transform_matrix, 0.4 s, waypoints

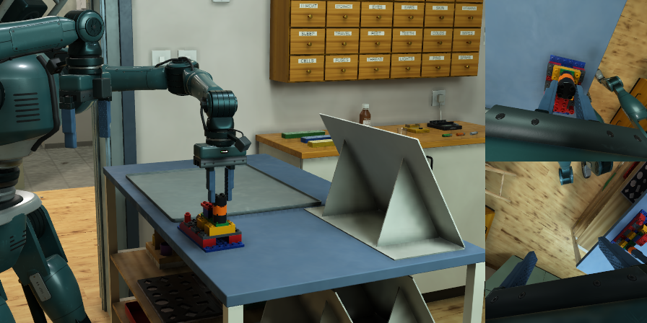R 368 -194 287, 0 0 -100, 0 100 0, 110. L 544 56 119, 0 -1 -100, -73 -69 1, 30. Base. Camera 1049 -1260 503, -32 92 -21, 95 32 0
right matrix: -1.000 0.000 0.001 0.368 0.000 1.000 0.001 -0.194 -0.001 0.001 -1.000 0.287; gripper: 0.110
left matrix: 0.688 -0.726 -0.004 0.544 -0.726 -0.688 -0.009 0.056 0.004 0.010 -1.000 0.119; gripper: 0.030
base: 0.000 0.000 0.000

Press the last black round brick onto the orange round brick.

right matrix: -1.000 0.000 0.000 0.369 0.000 1.000 0.001 -0.194 0.000 0.001 -1.000 0.286
left matrix: 0.688 -0.726 -0.005 0.544 -0.726 -0.688 -0.009 0.056 0.003 0.010 -1.000 0.103; gripper: 0.022
